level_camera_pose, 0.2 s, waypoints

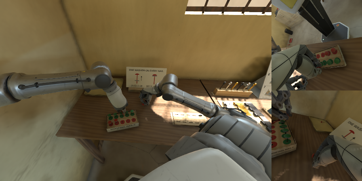R 57 533 442, -15 97 -18, -76 0 65, 0, tips 19 45 122, 20 57 123, 7 49 69, -11 46 62. L -88 452 345, 0 91 42, -60 -33 73, 3, tips 16 -37 134, 26 -55 135, 7 -58 135, -11 -46 61. Base. Head -34 43. Camera 1387, 0 68 73, 100 0 0
R514633361485597482424500565000t500500500i500500500m500500500r500500500 L478613336500591542440467573003t500500500i500500500m500500500r500500500 B500500500 E500500

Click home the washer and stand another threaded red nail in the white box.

R513637360485597483424500565000t500505498i500498499 L476613335501591542449464579000t498487496i497508496m500504498r500501500
